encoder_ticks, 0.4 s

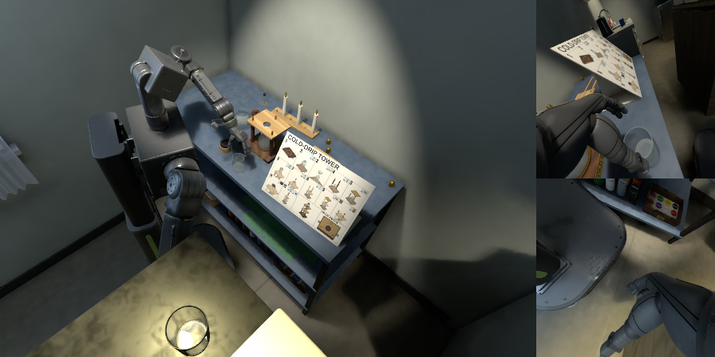R joints -33 28 -31 56 29 -15 16, -49 -299 439, -62 8 -78, 78 0 -62, 81, tips 13 -10 103, 18 89 104, 3 90 105, -11 90 102, -24 88 86. L joints 97 65 -122 136 65 -31 35, 352 117 899, -19 -17 -97, -67 75 0, 75, tips 13 4 105, 20 -83 106, 5 -83 106, -9 -34 56, -18 -33 50. Torso joints 712. Base. Camera 25 -834 1952, 29 56 -78, 91 -41 4
1672,2367,1697,2690,2378,1882,2226,81,13,-10,103,18,89,104,3,90,105,-11,90,102,-24,88,86,3151,2786,657,3594,2783,1694,2450,75,13,4,105,20,-83,106,5,-83,106,-9,-34,56,-18,-33,50,712,0,0,2048

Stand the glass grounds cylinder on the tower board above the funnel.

1672,2367,1696,2690,2378,1882,2226,81,13,-10,103,18,89,104,3,90,105,-11,90,102,-24,88,86,3142,2780,648,3581,2791,1712,2421,74,12,4,104,20,-83,106,5,-83,105,-9,-34,56,-18,-33,49,712,0,0,2048
